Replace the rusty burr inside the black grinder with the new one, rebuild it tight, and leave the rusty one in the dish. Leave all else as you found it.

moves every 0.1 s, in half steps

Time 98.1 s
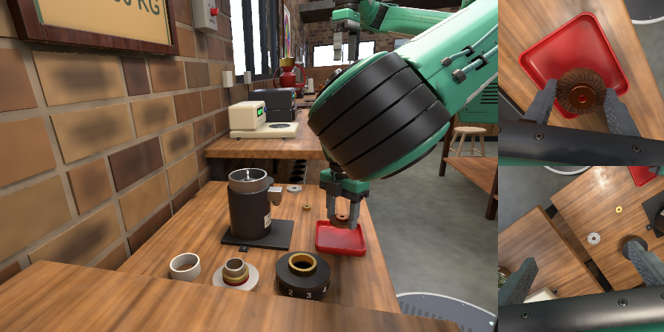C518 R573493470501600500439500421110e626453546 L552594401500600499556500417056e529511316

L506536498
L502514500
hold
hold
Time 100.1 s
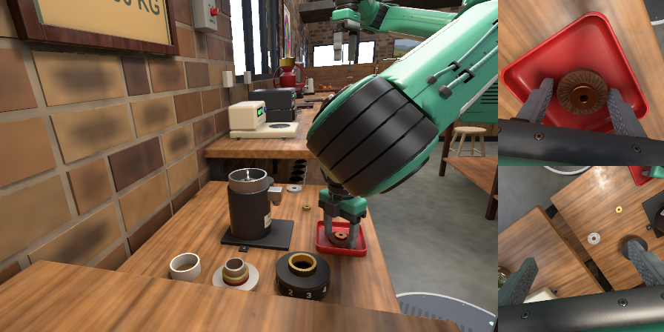C518 R573493470500600500439500421110e626453546 L551606401500600500555500417065e529517319

hold
L502498500
L502492500
L502478500
L504462500
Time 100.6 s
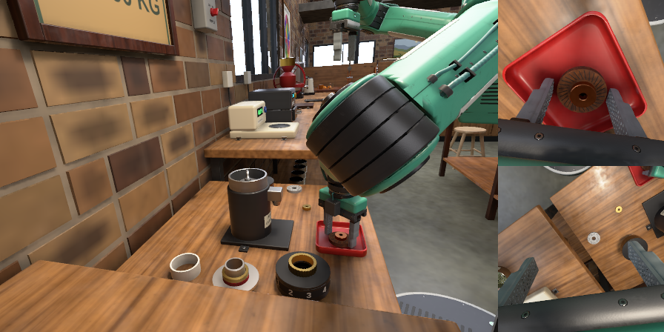C518 R573493470501600500439500421110e626453545 L551604401500600500556500417065e529516318

L502454516500514500500
L496452546500540500500
L489460574500560500500
L487472590500570500500e459516588
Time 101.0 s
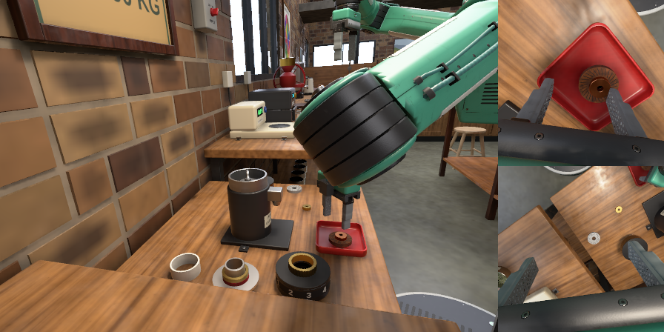C518 R573493470500600500439500421110e626453546 L550594410500600500531500405065e525516325

L485480600500574502500
L485486604500574502500
L487492602500574500500
L487494604500574502500
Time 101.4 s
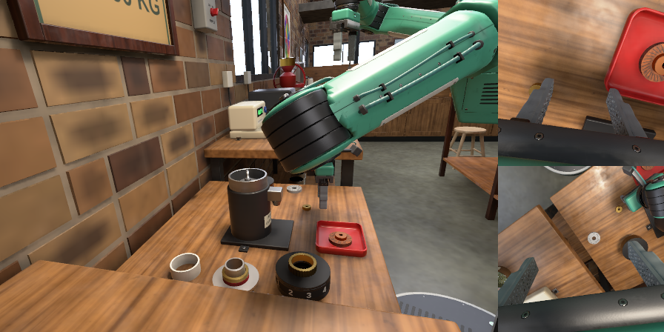C518 R573493470501600500439500421110e626453545 L546592433500600500475500403065e518519347

L487496604500574502500
L487500604500576500500e483494608
L487502602500574500500
L487504604502574502500
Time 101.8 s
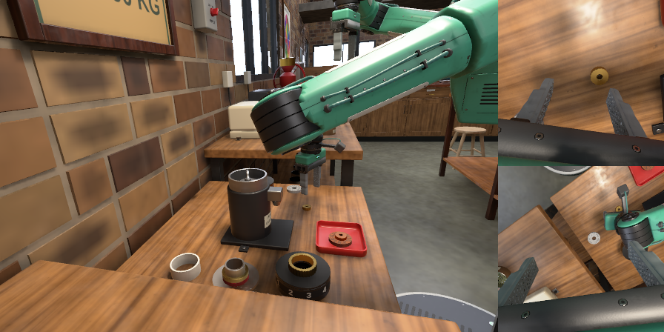C518 R573493470501600500439500421110e626453545 L543592456500600499427500432065e514519371

L487508602502574502500
L485510600500574500500
L487516594500570500500
L489522584502564502500e517494582
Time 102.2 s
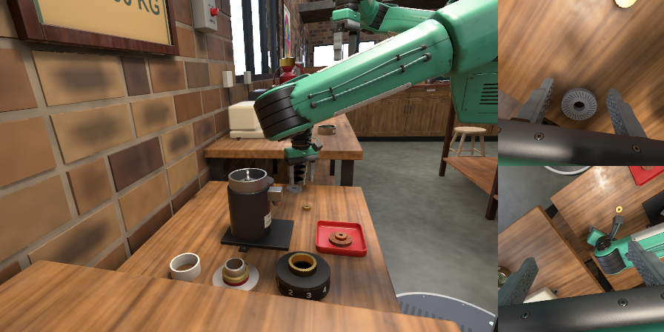C518 R573493470500600500439500421110e626453545 L539595479500600499402500482065e517518392

L493526562502552502500
L496522534502534502500
L500516512502518500500
L500506502
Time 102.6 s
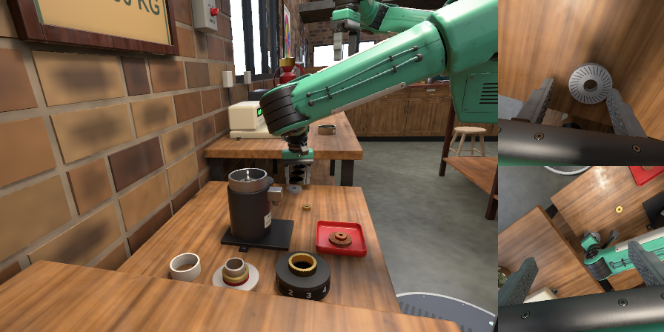C518 R573493470500600500439500421110e626453545 L538600488500600500401500510065e519519402

hold
hold
hold
L490506500
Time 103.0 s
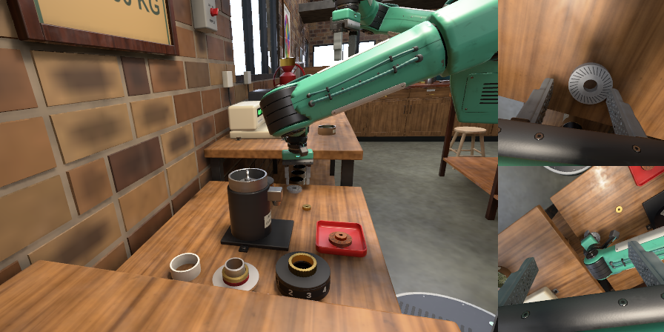C518 R573493470500600500439500421110e626453545 L538600488500600500401500511065e519519401

L480514502
L484518502
L496518500
L502516498
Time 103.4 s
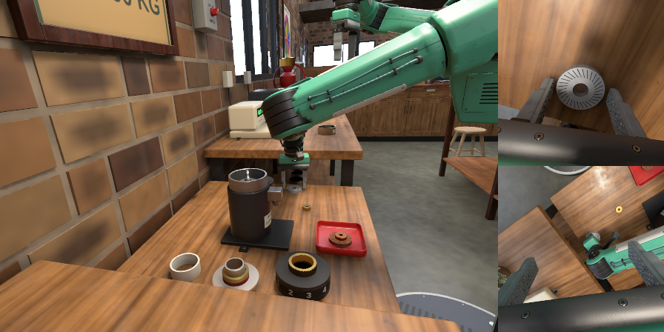C518 R573493470500600500439500421110e626453545 L535605488500600500401500510065e520521402

L502512498
hold
L502500500
hold
hold
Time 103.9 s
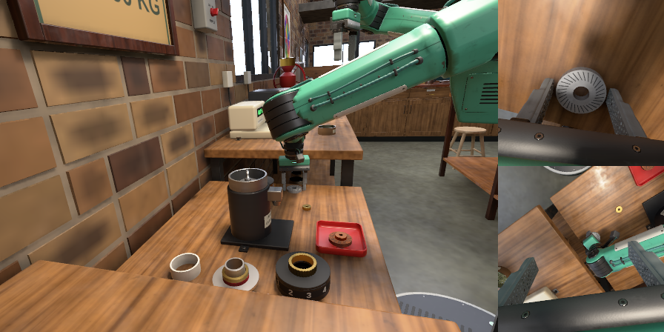C518 R573493470500600500439500421110e626453545 L535606488500600500401500511065e521522402

hold
hold
L500498498
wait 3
L502498498500500500460
L502498498500500500460
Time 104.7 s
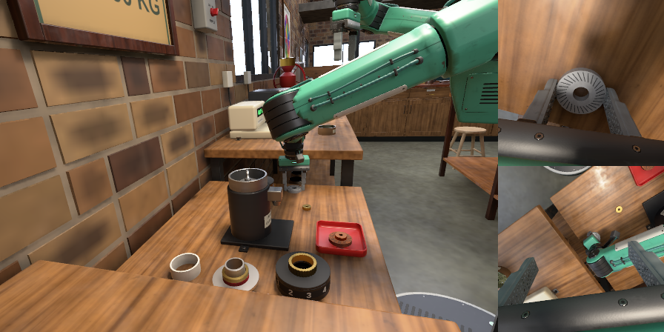C518 R573493470500600500439500421110e626453545 L535606488500600500401500511056e521522402

L500498500500500500460
L500498500500500500490
L502496500500500500490
L502492498500500500490
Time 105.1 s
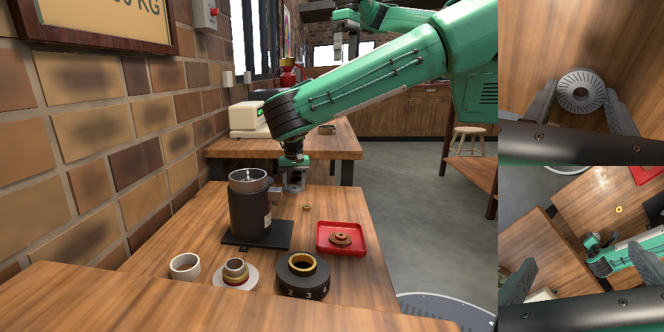C518 R573493470500600500439500421110e626453545 L535606488500600500401500511056e521522402

L502486498
L502478500
L500466496
L496450490
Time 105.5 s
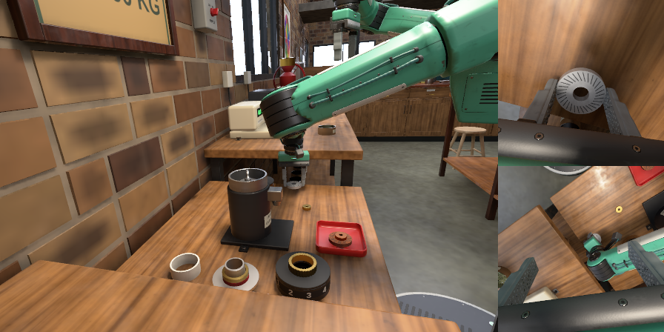C518 R573493470500600500439500421110e626453545 L534600488500600500401500511056e520520401

L488434476
L476420458e472456458
L469416442e469448442
L465418434
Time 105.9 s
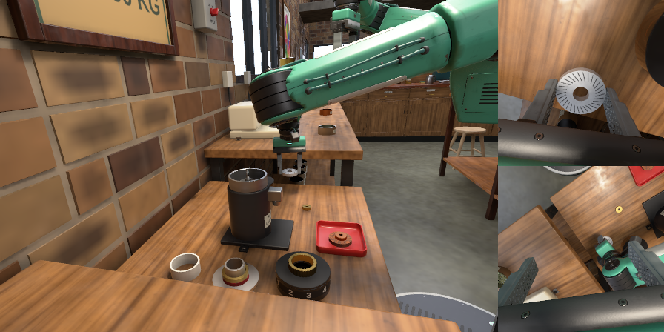C518 R573493470500600500439500421110e626453545 L529583478500600501401500511056e513510391

L461424430
L457428426
L455432422498500502500
L457436422
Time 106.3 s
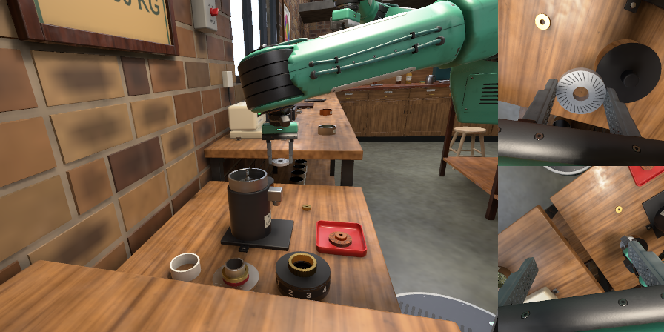C518 R573493470500600500439500421110e626453545 L519568461499600500401499511056e509502373

L455438420e497460420
L455442418e503464418
L455448416e509470416
L451450413e513472416
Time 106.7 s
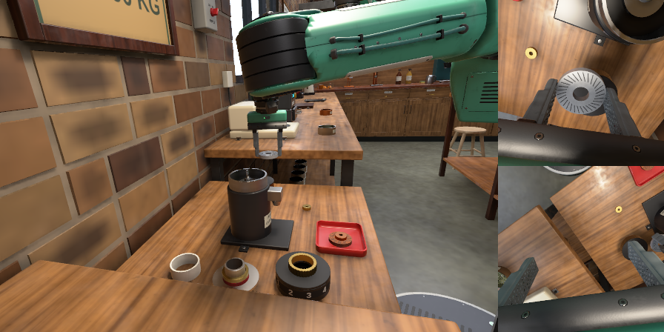C518 R573493470500600500439500421110e626453546 L508556443500600500401500511056e510494353

L451456415e517478420
L451464413e521480424
L453480415e523486432
L457502422e523494442
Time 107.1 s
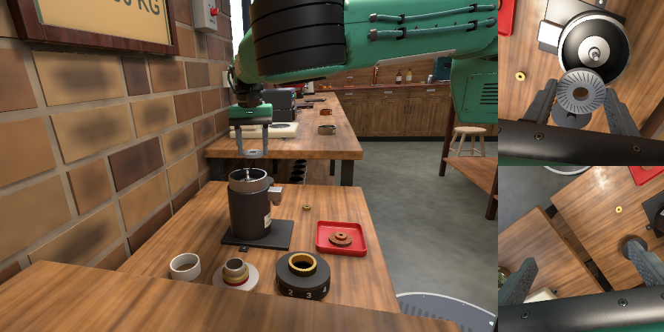C518 R573493470500600500439500421110e626453546 L497551424500600500401500511056e514489335

L471518444
L486524472
L496518492
L502506500
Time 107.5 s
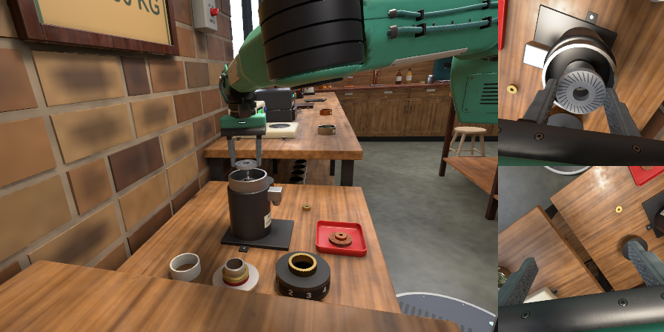C518 R573493470501600500439500421110e626453546 L493555418500600500401500510056e517490329

hold
hold
hold
hold
hold
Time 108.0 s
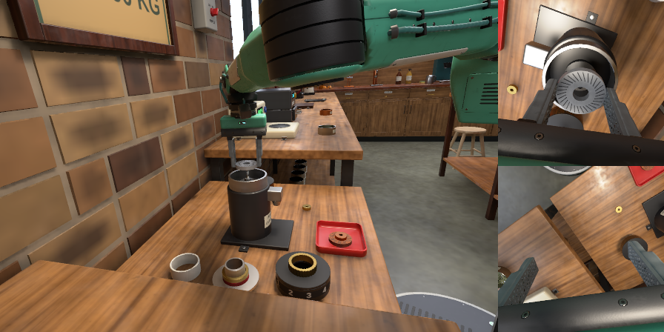C518 R573493470501600500439500421110e626453546 L493555418500600500401500510056e517490329

L504496502
hold
L504496502
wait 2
L504500500
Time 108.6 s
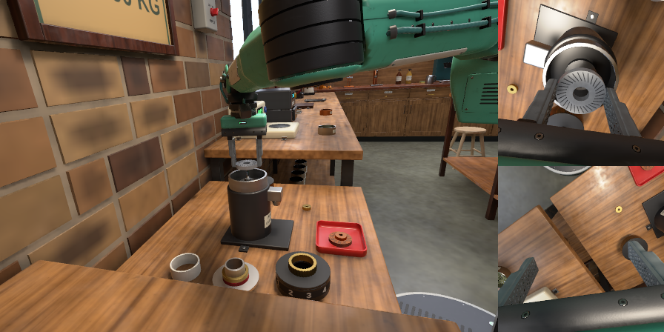C518 R573493470501600500439500421110e626453546 L494555418500600500401500510056e517490329

L504506502
L502518502
L502530500
L504536500
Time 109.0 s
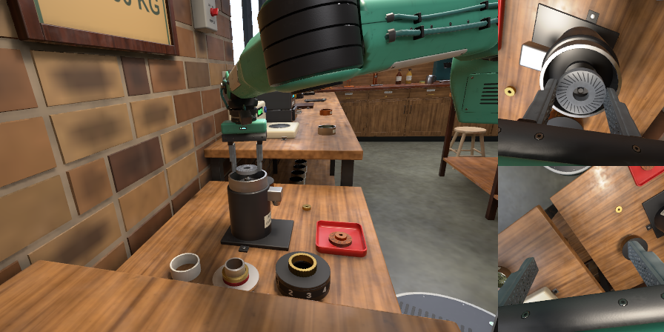C518 R573493470501600500439500421110e626453546 L494560418500600500401500511056e517491330

L504536500
L502524500
L502514500
hold
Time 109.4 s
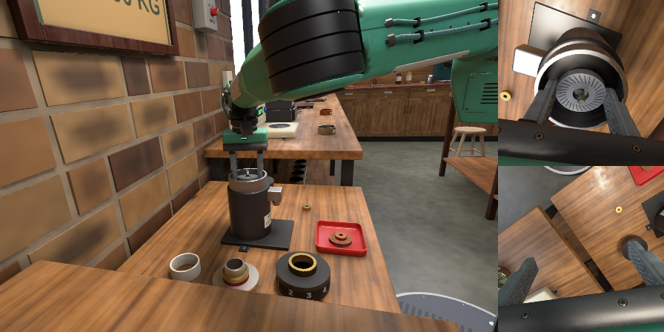C518 R573493470500600500439500421110e626453546 L494565418500600501401499510056e517493330

L502510500
hold
hold
L504504500
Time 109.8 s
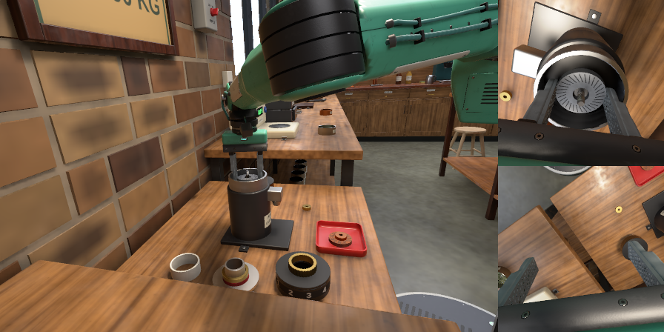C518 R573493470500600500439500421110e626453546 L494566418500600501401500510056e517493330

L502500500
L500500502
L498500504
L498500502
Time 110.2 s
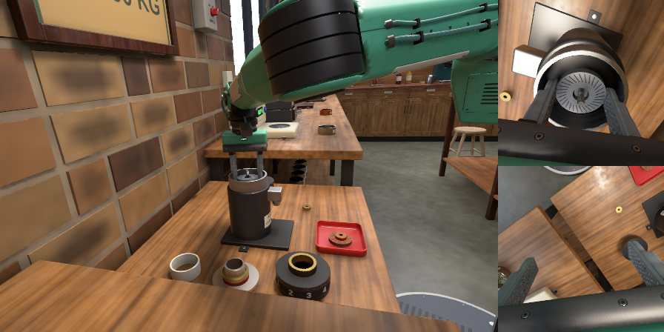C518 R573493470500600500439500421110e626453546 L494566418500600500401500510056e517494330

L498500498
L500500496
L502500496
L506500496
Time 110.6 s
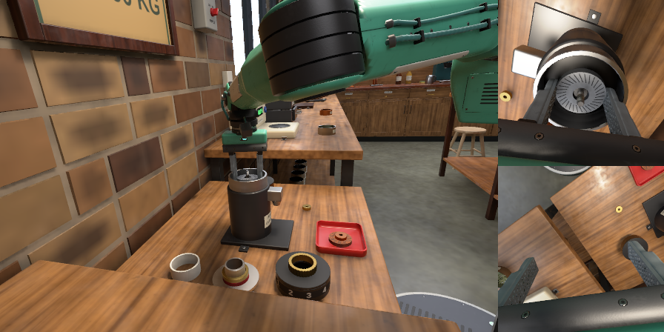C518 R573493470501600500439500421110e626453546 L494566418500600500401500511056e517493330

L508500498
L508500502
L508500504
L504500506
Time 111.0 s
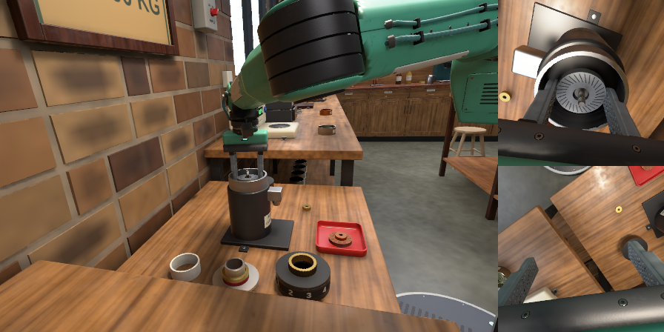C518 R573493470501600500439500421110e626453546 L494566418499600500401499510056e517493330

L502500506
L500500506
L498500504500502500500
L500500502
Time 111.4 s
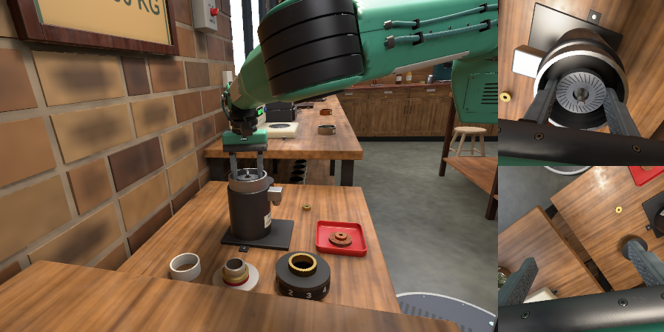C518 R573493470500600500439500421110e626453546 L494566418500600500401500511056e517494331

L502500500
hold
hold
hold
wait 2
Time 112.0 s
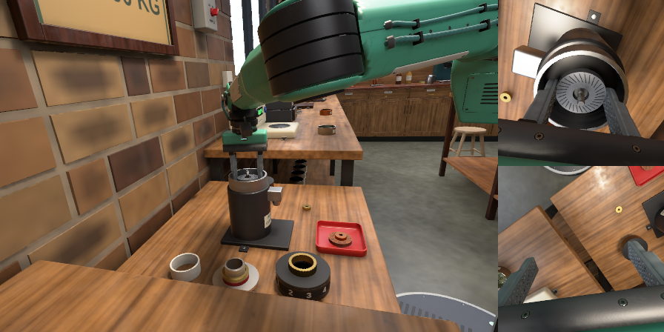C518 R573493470500600500439500421110e626453546 L494566418500600500401500511056e517494330

L500500504
L496500506
L496500502
L496500498
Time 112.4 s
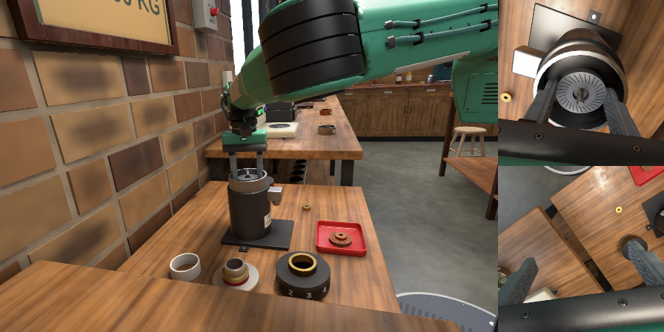C518 R573493470500600500439500421110e626453546 L494566418500600500401500511056e517494331

L500500494
L502500494
L506500496
L510500498
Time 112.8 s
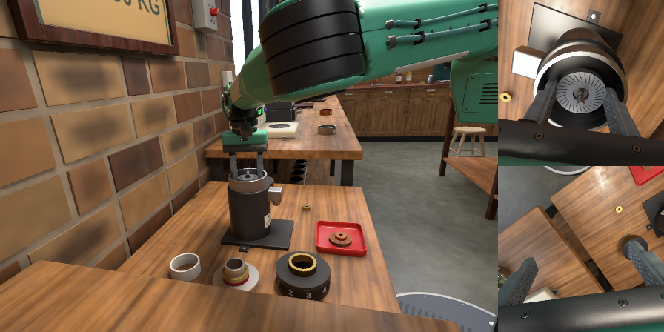C518 R573493470501600500439500421110e626453546 L494566418500600501401500511056e517494330

L510500502
L510500506
L506500508
L502500508
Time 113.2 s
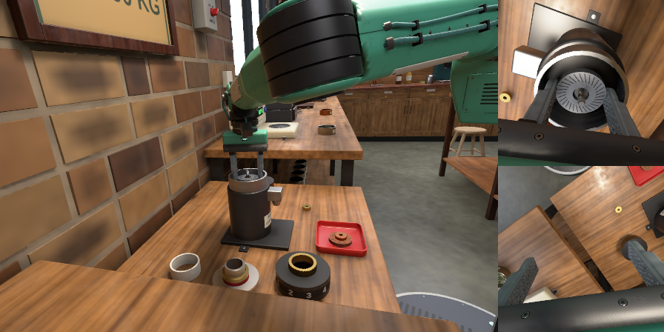C518 R573493470500600500439500421110e626453546 L494566418500600500401500511056e517494330

L500500506
L498500504
L500500502
L502500500
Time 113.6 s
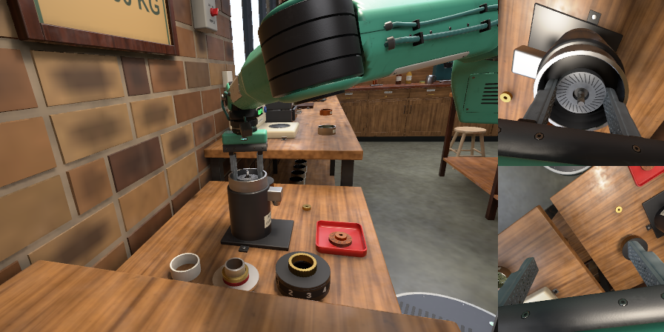C518 R573493470500600500439500421110e626453546 L494566418500600500401500511056e517494331

hold
hold
hold
L504502502500500500510
L504502502500500500509
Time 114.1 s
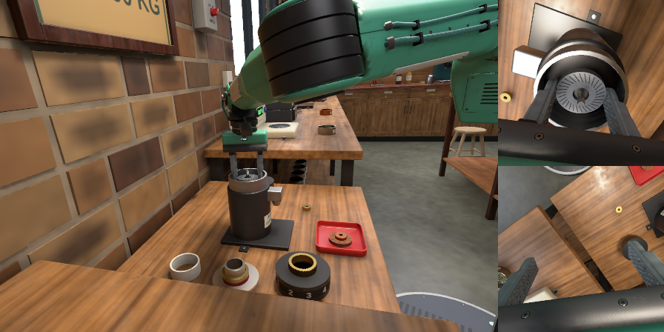C518 R573493470500600500439500421110e626453546 L494566418500600500401500511064e517494330

L502500500
hold
L504490498
L504482500e498492502
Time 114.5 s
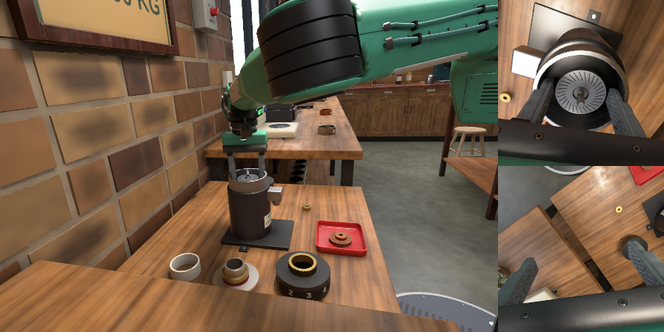C518 R573493470501600500439500421110e626453546 L494566418500600500401500511065e517494330

L502468500e498484500
L502450500
L520442496
L550444487
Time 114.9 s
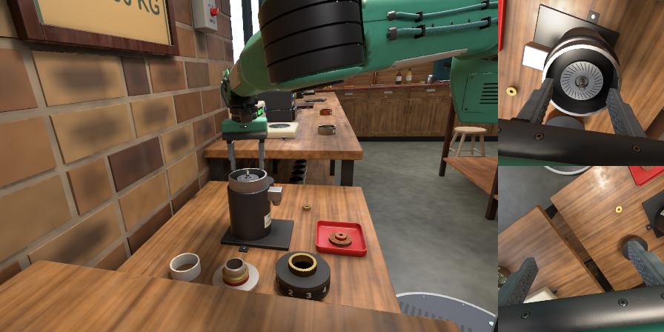C518 R573493470501600500439500421110e626453546 L495556418500600500401500511065e517490329

L576460479
L590484475
L594504473
L596516473
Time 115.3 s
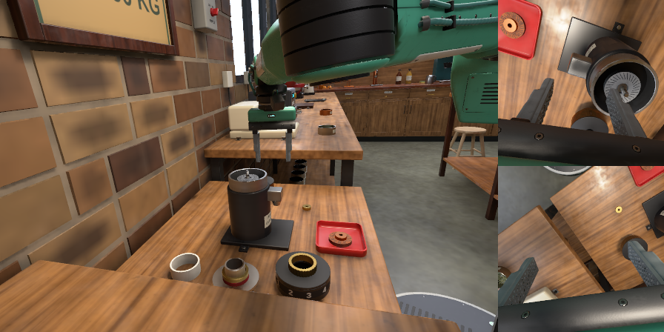C518 R573493470500600500439500421110e626453546 L513552412500600500401500511065e521489321

L596526475
L590536475e510502486
L586546477e508508486
L580554479e506518494
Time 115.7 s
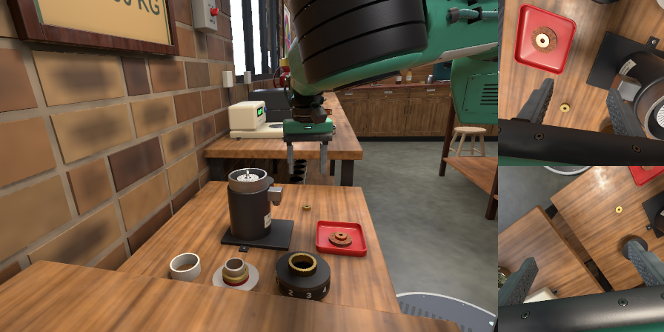C518 R573493470501600500439500421110e626453546 L533560407500600500401500511065e524491316

L574564481
L564572483
L554580487
L542588490
